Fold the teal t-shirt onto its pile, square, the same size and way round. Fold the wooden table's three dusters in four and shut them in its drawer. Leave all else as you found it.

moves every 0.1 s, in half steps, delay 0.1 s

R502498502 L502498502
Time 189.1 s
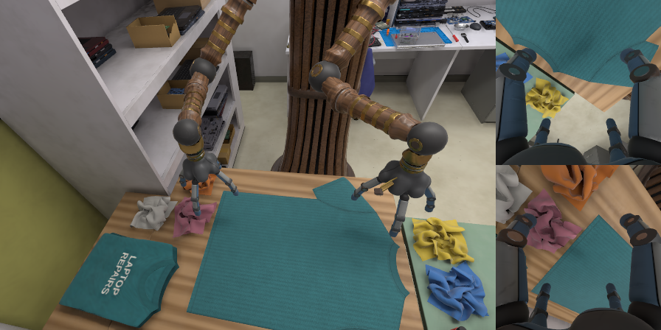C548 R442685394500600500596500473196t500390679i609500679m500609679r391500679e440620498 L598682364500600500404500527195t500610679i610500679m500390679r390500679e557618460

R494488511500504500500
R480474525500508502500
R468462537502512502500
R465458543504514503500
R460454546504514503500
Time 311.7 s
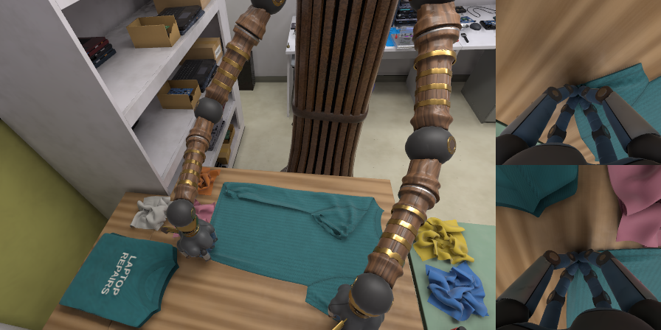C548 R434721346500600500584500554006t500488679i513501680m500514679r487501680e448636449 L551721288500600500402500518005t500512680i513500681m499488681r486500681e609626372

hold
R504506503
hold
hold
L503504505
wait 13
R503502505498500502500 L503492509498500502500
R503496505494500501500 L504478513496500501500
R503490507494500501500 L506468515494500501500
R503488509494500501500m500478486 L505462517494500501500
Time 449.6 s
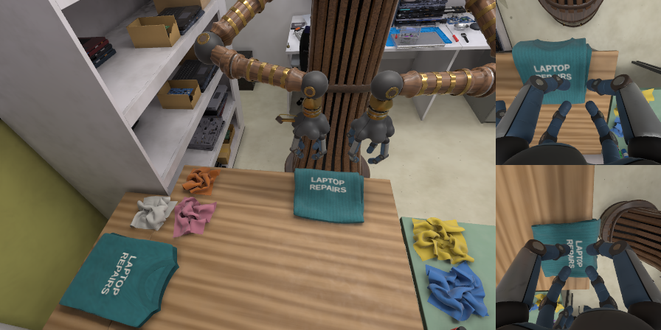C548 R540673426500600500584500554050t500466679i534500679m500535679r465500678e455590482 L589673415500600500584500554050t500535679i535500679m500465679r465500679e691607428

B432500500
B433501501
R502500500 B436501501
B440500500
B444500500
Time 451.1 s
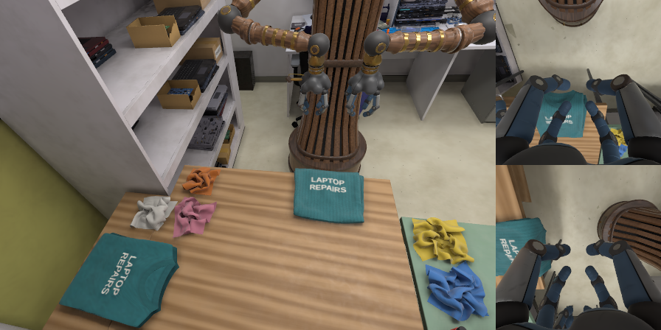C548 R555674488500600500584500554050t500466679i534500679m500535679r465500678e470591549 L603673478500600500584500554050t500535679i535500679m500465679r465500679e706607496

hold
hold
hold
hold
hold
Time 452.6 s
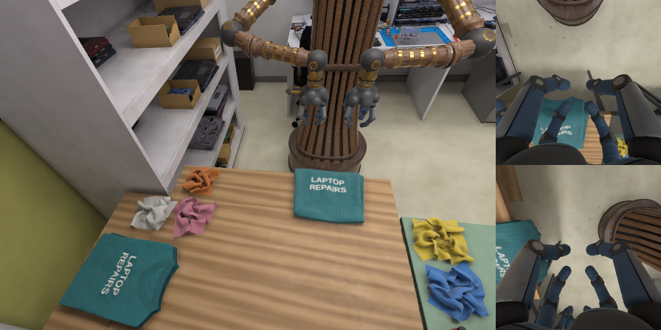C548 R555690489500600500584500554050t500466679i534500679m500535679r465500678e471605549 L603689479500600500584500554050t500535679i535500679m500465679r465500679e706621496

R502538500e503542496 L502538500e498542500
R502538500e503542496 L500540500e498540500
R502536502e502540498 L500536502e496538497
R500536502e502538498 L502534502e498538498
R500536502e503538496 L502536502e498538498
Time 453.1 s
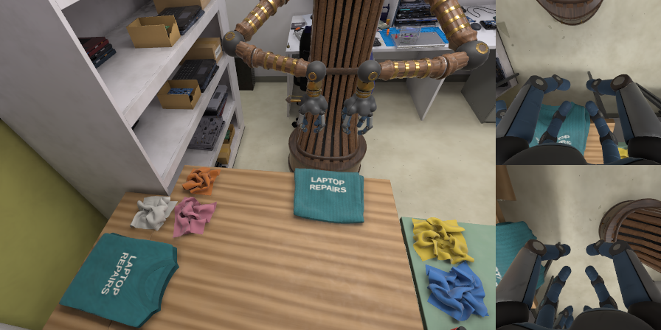C548 R555701489500600500584500554050t500466679i534500679m500535679r465500678e471616549 L603700479500600500584500554050t500535679i535500679m500465679r465500679e706632496

R502536502e503540496 L502538502e498540498
R502538502e503542496 L502540502e498542500
R502540502e502542498 L502540502e498542500
R502538502e502540498 L500538502e496540497
R500530502e501538496 L500530502e497536495
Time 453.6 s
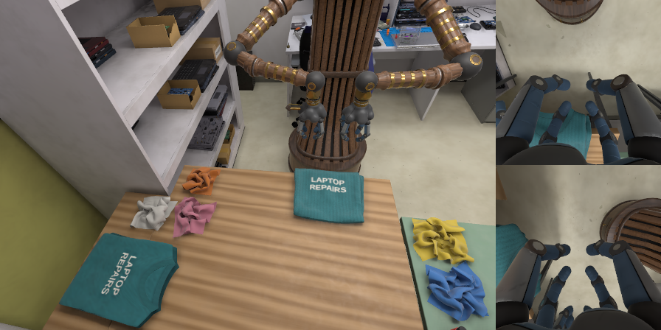C548 R555712489500600500584500554050t500466679i534500679m500535679r465500678e470627549 L603712479500600500584500554050t500535679i535500679m500465679r465500679e706644496

R500518502e501526496 L502518500e499526496
hold
R502500502
hold
hold
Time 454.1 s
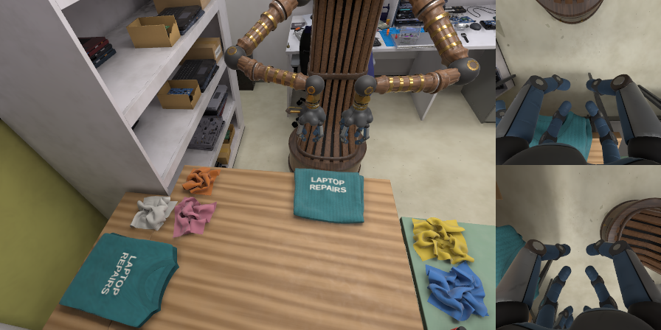C548 R555715489500600500584500554050t500466679i534500679m500535679r465500678e470633549 L603715479500600500584500554050t500535679i535500679m500465679r465500679e706649496

hold
R500500502496500501500t500497500i503500500m500503500r498500500 L500500502496506497500t500503500i503500500m500497500r497500500
R500500502491500503500t500491500i509500500m500509500r492500500 L502500502491514494500t500509500i509500500m500491500r491500500
R499500504489500502500t500486500i514500500m500514500r487500500 L502500502489516494500t500514500i514500500m500486500r486500500
R499500504488500502500t500484500i517500500m500517500r483500500 L502500502489516494500t500516500i517500500m500483500r483500500
R497500504488500502500t500483500i518500500m500518500r482500500 L502500502489518492500t500517500i518500500m500482500r482500500
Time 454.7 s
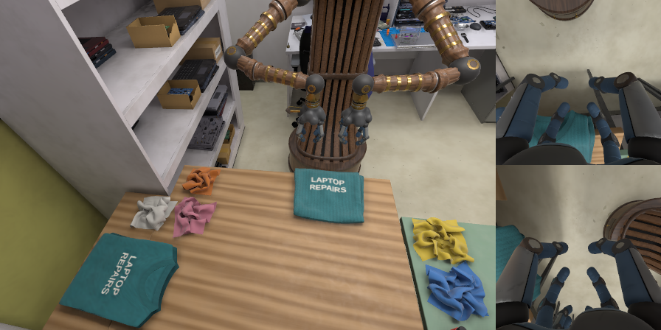C548 R555716489499600495584504554066t500457679i542500679m500542679r458500678e469633550 L604715478503600495588500547066t500543679i542500679m500458679r458500679e705647494

R497500504488500502500t500483500i518500500m500518500r481500500 L504500503489518492500t500517500i518500500m500482500r482500500
R497500504488500502500t500483500i518500500m500518500r482500500 L504502503489520492500t500517500i518500500m500482500r482500500
R499500504488500502500t500483500i518500500m500518500r482500500 L502502502487520492500t500517500i518500500m500482500r482500500
R497502504487500504500t500483500i519500500m500518500r482500500 L502502502487520492500t500517500i519500500m500482500r482500500
R497502504487500504500t500486500i516500500m500515500r485500500 L504500501487520492500t500514500i515500500m500485500r485500500
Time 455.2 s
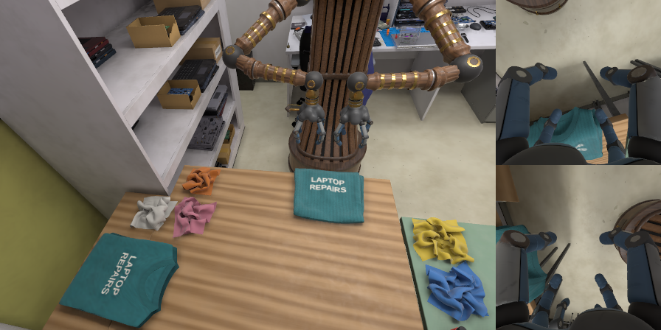C548 R554716489497599483584512553121t500429679i569500679m500569679r431500679e467634554 L604716478508598483595498530121t500571679i570500679m500430679r430500679e703643490

R498500502485500504500i510500500 L504502501487522490500
R500502502485500504500 L504502503485522490500
R498502502485500504500 L504502503485522492500e485474481
R497502504483500503500 L504502503485524492500
R497502504483500503500 L502502500485524490500
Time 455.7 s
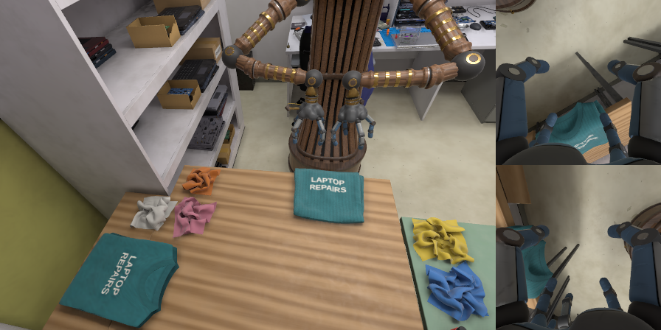C548 R553717489493595470583522551149t500416679i585500679m500584679r416500679e466636558 L605717478511594468599492511149t500585679i584500679m500416679r416500679e699637486

R500502502483500503500 L502504500485524490500
R500504502483500503500 L504504501485524490500
R498504502483502503500 L504504503485526490500
R498504502483500503500 L504504501484526489500
R498504502483500503500 L504504501483526491500
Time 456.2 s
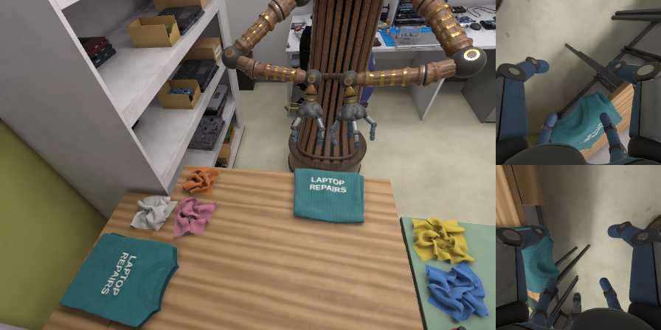C548 R551718489490589456583532546149t500415679i585500679m500584679r416500679e465639562 L605718477510587452598482488149t500585679i584500679m500416679r416500679e695631482

R498504502483500503500 L504504501484526489500
R500504502483500503500 L504504501484526489500
R500504502481500505500 L502506500484526489500
R500504500481500505500 L504506499484526489500
R500506500481500503500 L504506501484528489500e474474488
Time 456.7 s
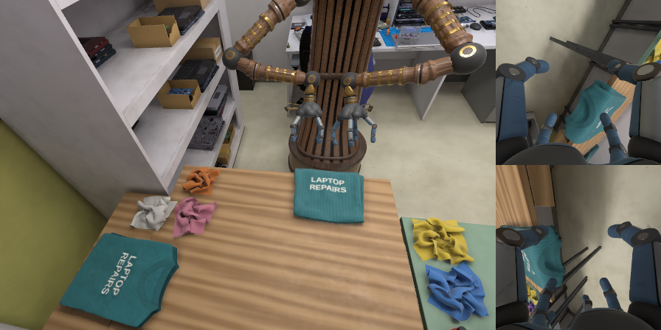C548 R551719488487580441581542540149t500415679i585500679m500584679r416500679e465642567 L606719476504577436589469468149t500585679i584500679m500416679r416500679e690625479

R500506500481500503500 L502506498484528489500
R498506502481500505500 L502506498484528489500
R498506500481500505500 L504506499482528489500
R500506500481500503500 L504506501482528489500
R502506500483500503500 L502506500482528487500
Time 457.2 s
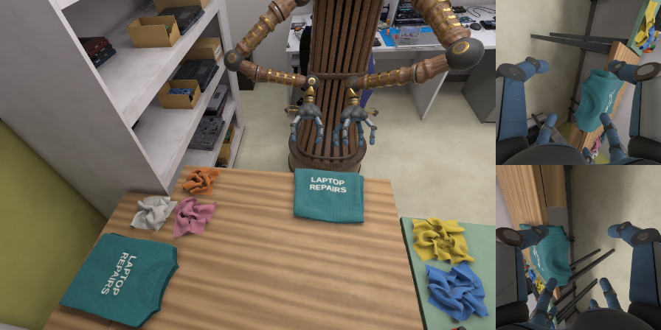C548 R550720487484568428579552532149t500415679i585500679m500584679r416500679e466647571 L606720475492565425574453452149t500585679i584500679m500416679r416500679e683619476

R500506500481502503500 L502506498482524485500e482498497
R500506498481500503500 L502506498484518483500e495518505
R502504500489500502500 L502504500489510490500
hold
hold
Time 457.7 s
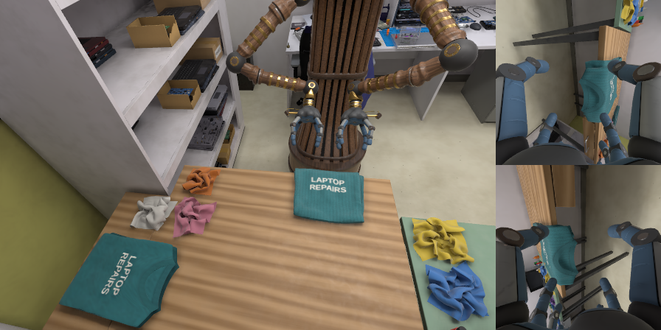C548 R550722486482556419578558523149t500415679i585500679m500584679r416500679e468651573 L605722474484555418557437447149t500585679i584500679m500416679r416500679e678620476

hold
hold
hold
R500498500
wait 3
R499502494496500501500 L501500496495502493500e512514504
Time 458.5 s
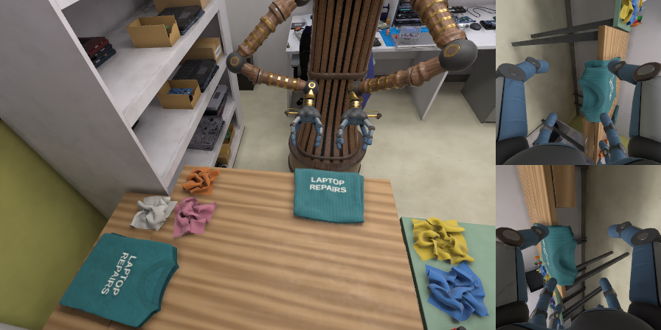C548 R549722486482556419578558523149t500415679i585500679m500584679r416500679e468651573 L605722474484555418557437447149t500585679i584500679m500416679r416500679e678620476

R498504486491500503500 L497502491492506487500e515526508
R499504482489500504500 L498502488490508484500e513528510
R499504482488500502500 L498500486486508484500e511526510
R499506482488500502500 L500502486487508482500e506528511
R499506482487500504500 L498504486487510480500e504526511
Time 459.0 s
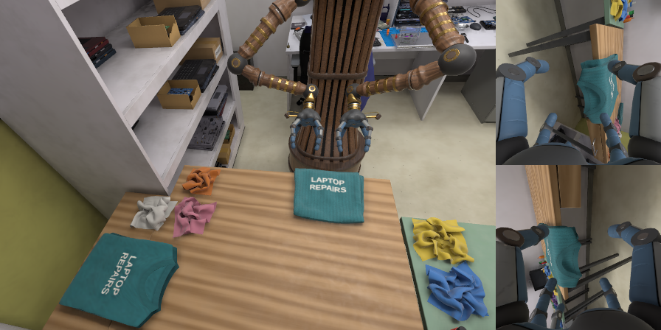C548 R548723482481549415577562518149t500415679i585500679m500584679r416500679e469653573 L605722471486551415546427449149t500585679i584500679m500416679r416500679e681626478

R497508479485500504500 L498506486485510479500e502526511
R497508479485500504500 L496504485485510479500e500524510
R497508479485500504500 L496504485485512477500e500524510
R497506479485500504500 L498504486483512477500e500522510
R497508481483500503500 L499506484483512477500e498522510
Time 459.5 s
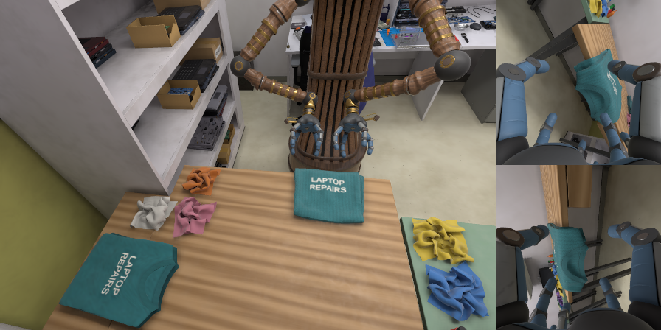C548 R547725476479537409574566510149t500415679i585500679m500584679r416500679e473656572 L604723466487542410524413456149t500585679i584500679m500416679r416500679e681633481

R499508484483500503500 L499508484482512475500e498522510
R499508484483500503500 L498506486482512475500e500522510
R499508484483500503500 L498506486484512475500e500520510
R498510488483500503500 L498508486484512475500e500520510
R500510490483500503500 L498508486482514475500e500520510
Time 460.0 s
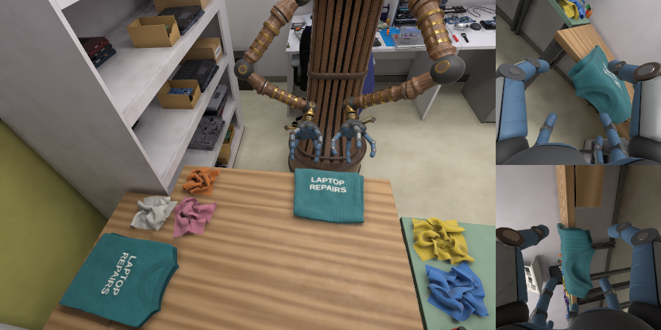C548 R546727470478522405572569499149t500415679i585500679m500584679r416500679e477661571 L603725461485530406498405470149t500585679i584500679m500416679r416500679e681639484

R500510490483498505500 L498510488482514475500e502520511
R502510490483498505500 L498510489482512475500e502522512
R499510492483500503500 L498508489479508476500e499526516
R499510492483500503500 L498508489477504478500e497534520
R501508492483500503500 L498510489475502480500e494542525
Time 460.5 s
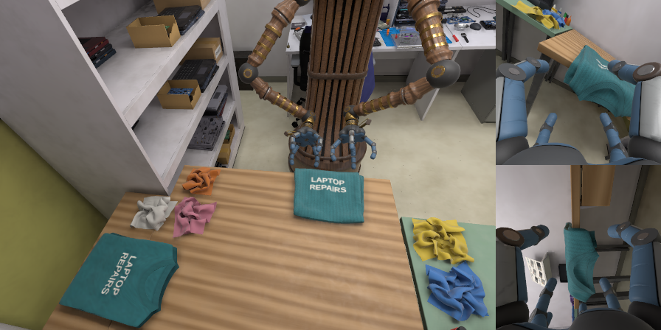C548 R546729467478505402569571488149t500415679i585500679m500584679r416500679e483666570 L601727457480516403471405490149t500585679i584500679m500416679r416500679e681645487

R501508492483500503500 L497512491475500482500e493548531
R499508494483500503500 L499512492475498482500e493548533
R501510494483500503500 L499512494475498482500e491546533
R501508494485500504500 L497512493476500484500e493544533
R501508496487500504500 L499512494476500484500e495542534
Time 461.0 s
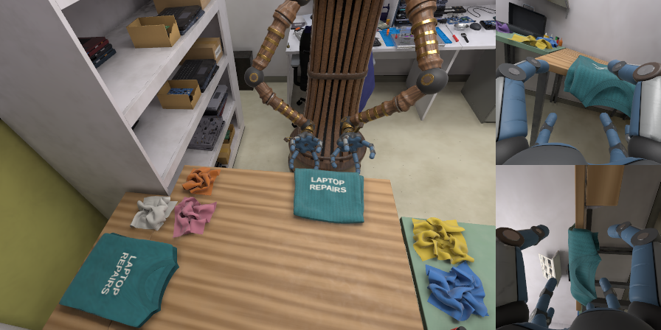C548 R545732464479488403567570477149t500415679i585500679m500584679r416500679e491672568 L601730454482496402454412512149t500585679i584500679m500416679r416500679e679658496

R499506496487502504500 L499512494476498484500e494540536
R500508498486500502500 L499510494478498484500e494538536
R502508498488500502500 L501510496482500485500e497534534
R502506500489500502500 L501510496482500487500e497532534
R502504500489500502500 L499510496484500489500e497534534
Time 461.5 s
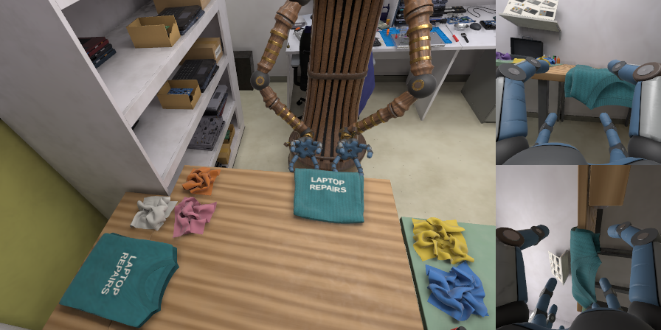C548 R545734463479475405565569468149t500415679i585500679m500584679r416500679e498676567 L600733452481478404441425529149t500585679i584500679m500416679r416500679e678668505

R500504500489500502500 L498510498485500490500e497530532
L502504500491500492500e499516518
hold
hold
hold
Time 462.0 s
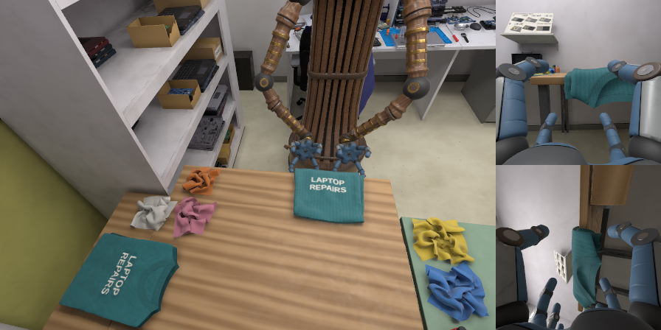C548 R546735463480469407564567463149t500415679i585500679m500584679r416500679e502679566 L600735451480469407435433536149t500585679i584500679m500416679r416500679e677674511

hold
hold
L500500500
hold
L500498500
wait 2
Rt500499500i501500500m500502500r498500500 L500498502t500501500i502500500m500498500r498500500e503504507
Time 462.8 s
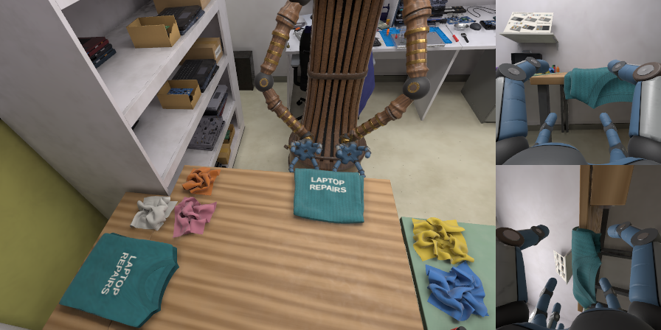C548 R546735463480469407564567463149t500415679i585500679m500584679r416500679e502679566 L599735451480469407435433536149t500585679i584500679m500416679r416500679e677674511

Rt500493500i507500500m500507500r493500500 L498498502t500507500i507500500m500493500r493500500e506508511
R500496500t500487500i512500500m500513500r487500500 L498498502t500513500i513500500m500487500r488500500e506510511
Rt500483500i516500500m500516500r484500500 L496496501t500515500i516500500m500484500r484500500e506510511
R500496500t500489500i514500500m500514499r486500500 L496496501t500513500i514500500m500486500r486500500e506508511
Rt500491500 L496496501e504508513
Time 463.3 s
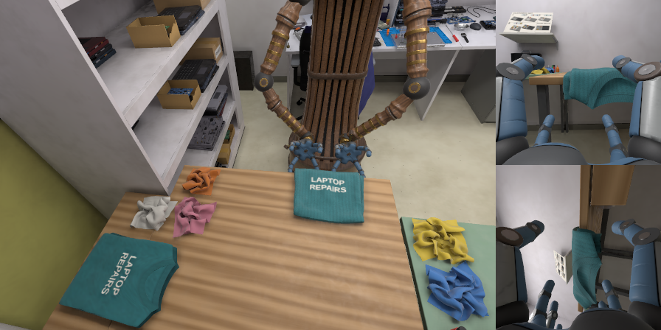C548 R545734463480469407564567463175t500402679i596500679m500597680r403500679e502678566 L598735451480469407435433536174t500597679i597500679m500403679r404500679e679676514

R500496500 L494496501e504508513
Rt500499500 L494496501e504510513
R500496500 L496498501e504510511
R500496500 L496496501e504508511
L496496501e504508513
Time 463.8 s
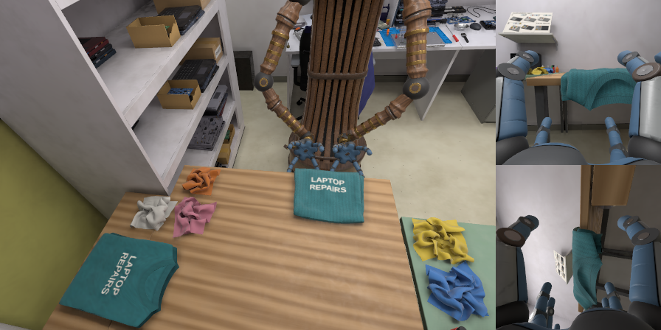C548 R545734462480469407564567463190t500395679i605500679m500605679r395500679e502678566 L597734451480469407435433536190t500605679i605500679m500395679r395500679e681678517

R500498500 L496496501500502502500e502508512
R500498500 L498498502e504510513
R500496500 L498498502e504508513
Le501506506
L500498502
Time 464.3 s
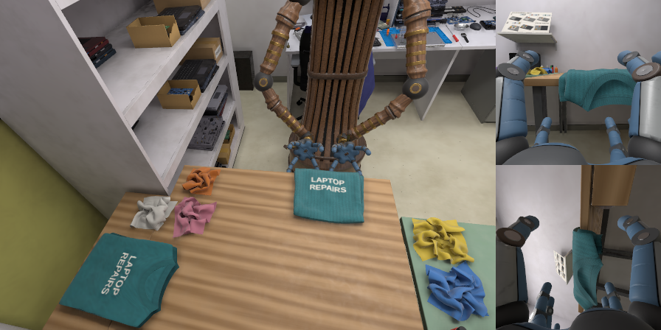C548 R545734462480469407564567463190t500395679i605500679m500605679r395500679e501678565 L595734451479469407436432537190t500605679i605500679m500395679r395500679e682681520

hold
hold
R499498494 L499498492
R497498483500502500500 L497498483
R496498475 L496498477
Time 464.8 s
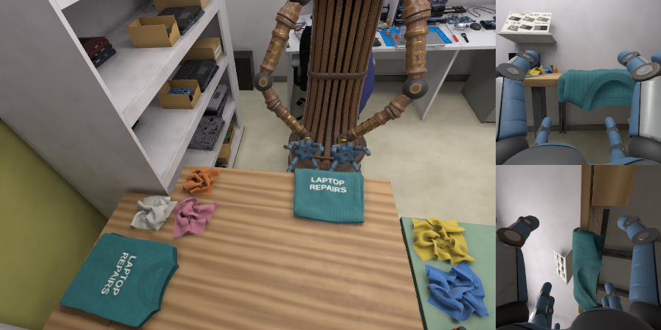C548 R545733461480469407564567463190t500395679i605500679m500605679r395500679e501678565 L595733449479469407436432537190t500605679i605500679m500395679r395500679e682681520

R496498473 L494498475
R496498473 L495498471
R495498471 L495498471
R495498469 L493498470
R493498468 L493498468
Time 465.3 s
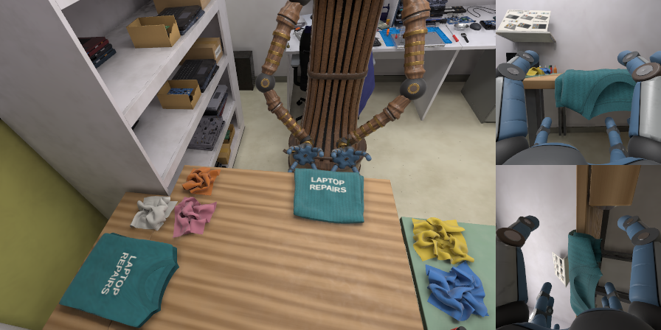C548 R543734452479469407564567463190t500395679i605500679m500605679r395500679e504678562 L593734441479469407436432537190t500605679i605500679m500395679r395500679e678680519

R495498471 L495498469
R495498471 L495498471500500498500
R497498471 L495498471
R496498473 L494498473
R496498477 L496498477
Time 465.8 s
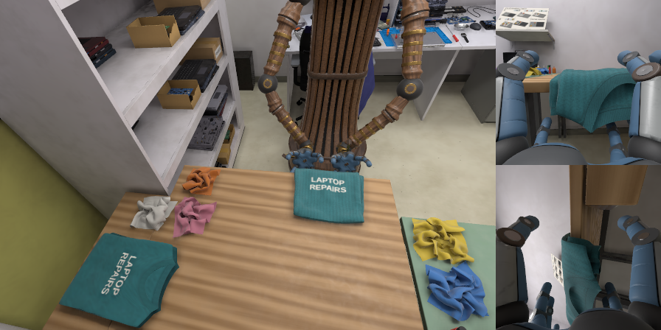C548 R541734443479469407564567463190t500395679i605500679m500605679r395500679e507677558 L591734432479469407436433537190t500605679i605500679m500395679r395500679e674679517

R497498481 L497498483
R500498490 L499496492
L500496498
hold
hold
Rt500506500i495500500m500494500r505500500 Lt500494500i495500500m500505500r504500500
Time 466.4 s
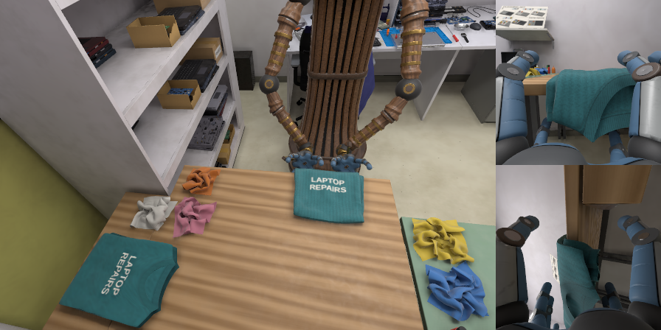C548 R540734440479469407564567463190t500395679i605500679m500605679r395500679e509677556 L590733429479469407436433537190t500605679i605500679m500395679r395500679e671678516

Rt500511500i489500500m500488500r511500500 Lt500489500i490500500m500510500r510500500
Rt500511500i489500500m500488500r511500500 Lt500489500i489500500m500511500r511500500
Rt500507500i489500500m500488500r511500500 Lt500493499i490500499m500510499r510500499
Rt500504500i489500500m500488500r511500500 Lt500495499i490500499m500510499r510500499
Rt500504500i489500500m500488500r511500500 Lt500496500i489500500m500511500r511500500
Rt500506499i489500500m500488500r511500500 Lt500494500i488500500m500512500r512500500
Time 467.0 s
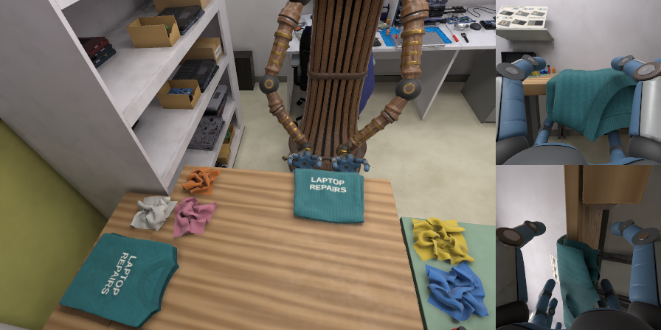C548 R540734440479469407564567463159t500409680i589500679m500587679r411500679e509677556 L590733429479469407435433537161t500591679i589500679m500411679r410500679e672678516

Rt500508499i489500500m500488500r511500500 Lt500493500i488500500m500513500r512500500
Rt500508500i489500500m500488500r512500500 Lt500492500i488500500m500512500r512500500
Rt500509500i489500500m500489500r512500500 Lt500492500i488500500m500512500r512500500
Rt500509500i489500500m500495500r510500500 Lt500491500i490500500m500505500r510500500
Rt500509500i495500500m500496500r505500500 Lt500491500i495500500m500505500r505500500
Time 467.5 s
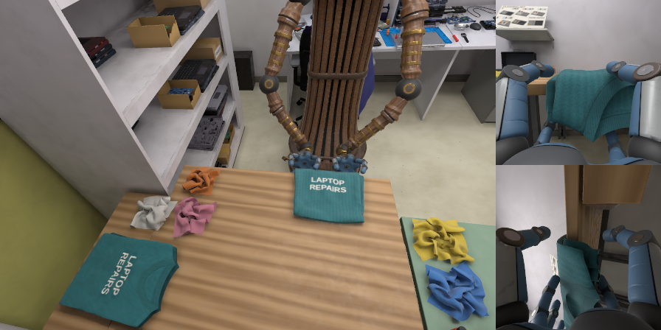C548 R540734440479469407564567463129t500420679i572500679m500569679r429500679e509677556 L590733429479469407435433537132t500580679i571500679m500429679r428500679e672678516

Rt500509500i496500500r503500500 Lt500491500i497500500m500504500r504500500
Rt500501500i497500500m500497500r503500500 Lt500501500m500501500r501500500
Rt500507499i485500498m500486498r515500498 Lt500495500i489500499m500510499r511500499
Rt500504500i499500500m500499500r501500500 Lt500497500i499500500m500502500r501500500
Rt500505500i503500500m500503500 Lt500495500
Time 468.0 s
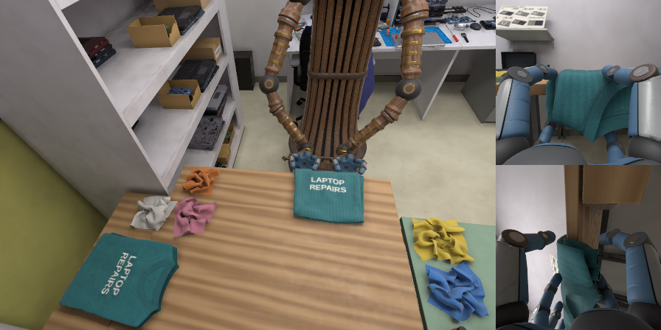C548 R540734440479469407564567463112t500430679i562500679m500562679r438500679e509677556 L590733429479469407435433537117t500572679i563500679m500435679r436500679e672678516

Lt500497500i496500500m500504500r504500500
Lt500491499i484500498m500514498r516500498
Lt500488498i478500496m500520496r522500496
R502496502 Li486500497m500514497r514500497
L502498502t500494500i492500499m500507500r506500499
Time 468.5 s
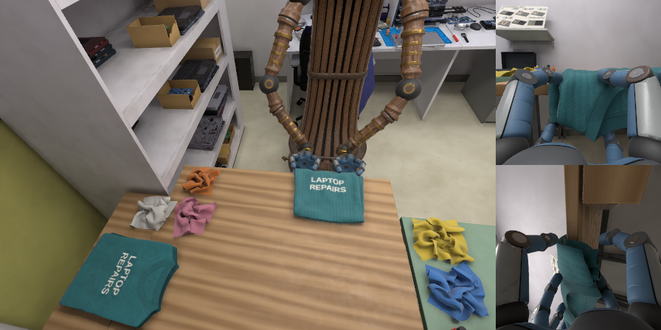C548 R540734440479469407564567463110t500435679i564500679m500564678r436500679e509677556 L590733429479469407435433537091t500560678i551500677m500449677r451500677e672678516

Li496499501m500501502r500500502
R501496504 L500498502t500499501i498499501m500499502r499500502
hold
L502496502
L502496502m500499501r499500501
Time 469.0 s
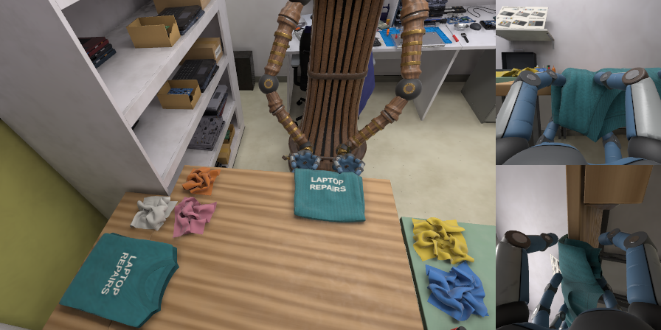C548 R541733440479469407564567463110t500435679i564500679m500564678r436500679e508677556 L590733429479469407435433537080t500555678i547501678m500454678r456500678e672678516

R502496502 Li499499501
L500496502m500499501
R501496504 L501496504
hold
R502496502 L502496502
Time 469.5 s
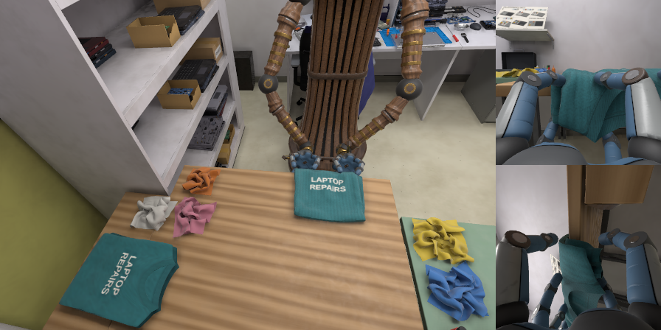C548 R541733441479469407564567463110t500435679i564500679m500564678r436500679e508676556 L590733430479469407435433537082t500554678i547500679m500453679r454500679e672678516

R502496502 L499496504
R501496504500498500500 Lt500500501
R501496504
R502496502 L501496504
R502496502 Lt500499500i499500500
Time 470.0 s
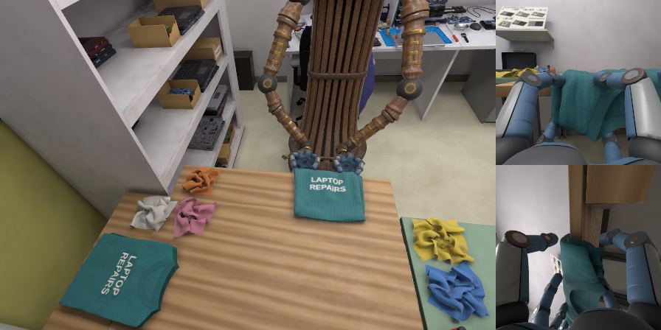C548 R541732441480469407564567464110t500435679i564500679m500564678r436500679e507676556 L590732430479469407436433537082t500555679i546500679m500453679r454500679e673678516

L502496502
R502496502 Li499500500m500501500r501500500
R502496502 L499496504
R501496504 L499496504500500502500i499500500
hold
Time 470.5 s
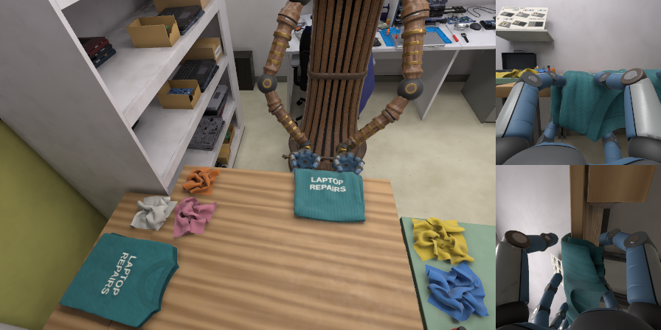C548 R541732441480469407564567464110t500435679i564500679m500564678r436500679e507676556 L590732431479469407436433537081t500554679i545500679m500454679r455500678e673678515

R502496502 L502498502t500499500
Lt500501500i510500500m500492500r490500500
Lt500507500i515500500m500486500r484500500
Lt500511500i518500500m500483500r482500500
hold
hold
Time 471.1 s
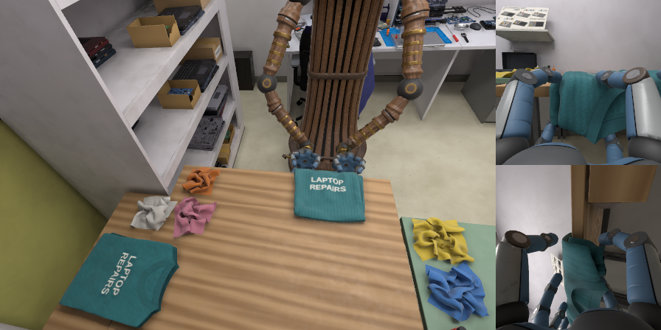C548 R541732442480469407564567463110t500435679i564500679m500564678r436500679e506676557 L590732431479469407436432537099t500560679i558500679m500442679r441500679e673678516

hold
hold
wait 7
R501494504502500500500t500504500i496500500m500496500r504500500 L502494502t500496500i496500500m500504500r504500500
R501490504502498500500t500509500i490500500m500491500r510500500 L501490504502500500500t500490500i490500500m500509500r509500500
R501488506502498498500t500512500i488500500m500488500r512500500 L503488507504500499500t500488500i488500500m500512500r512500500
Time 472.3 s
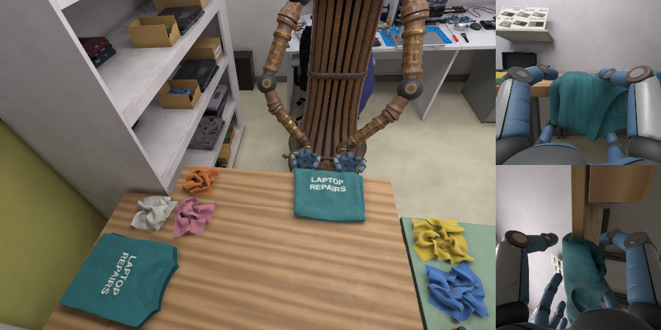C548 R541731442480470407564568464109t500436679i564500679m500564678r436500679e505676557 L590732431479469407436432537108t500563679i564500679m500436679r436500679e674678515

R503488507504498499500t500512500i488500500m500488500r512500500 L503488507t500488500i488500500m500512500r512500500
R503486507504498499500t500512500i488500500m500489500r513500500 L503488505502500498500t500488500i488500500m500512500r512500500
R501486506504498499500t500510500i489500500m500489500r506500500 L503488505504500499500t500495500i489500500m500511500r511500500
R501486506504496499500t500505499i492500498m500493499r508500498 L501488504504500499500t500495500i495500500m500505500r505500500
R503486507504496499500t500501500i498500500m500499500r503500500 L501488506504500501500t500499500i499500500m500501500r501500500
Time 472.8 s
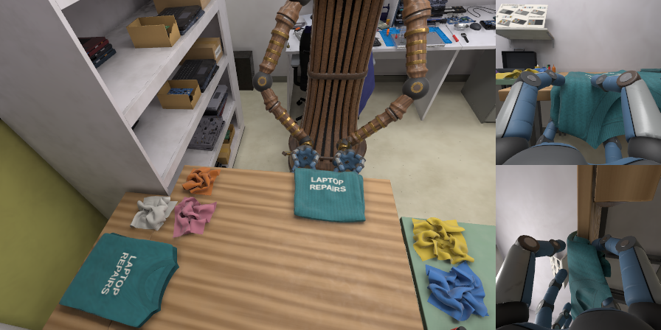C548 R542728443481474405566568468073t500455679i546500679m500547679r454500679e500673558 L590729432479473406435432534072t500545679i546500679m500454679r454500679e679676514

R501488506504496501500t500501500i498500500m500499500r502500500 L501488506504500501500t500493498i493500498m500507498r506500498
R499488506504496501500t500509497i488500496m500488496r511500496 L501488506504500499500t500498500i498500500m500502500r502500500
R501490506504496501500t500501500i499500500m500499500r501500500 L503488507504498499500t500495499i493500498m500507498r507500498
R503490507504494501500t500502499i496500499m500496499r505500499 L503488507t500490497i485500495m501517494r515500495
R501488504502494500500t500496502i505500502m500504502r496500502 L501488506502498500500t500502501i502500501m503502500r499500501
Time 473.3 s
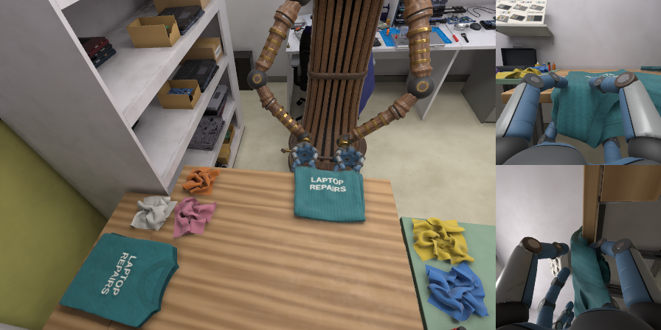C548 R542726444484478404567569473058t500462677i537500677m500538677r462500677e494669559 L590727433480478405434431530065t500541678i540500678m497456679r459500678e683675513

R501488504502494498500r497500501 L501486506504496499500
R501490506504494499500 L503490507504496499500t500507502
R501490506504496501500i502500501 L503490505
R501492504502496500500 L501492504502498500500
R501492504502494500500 L501492506504496499500m500499500
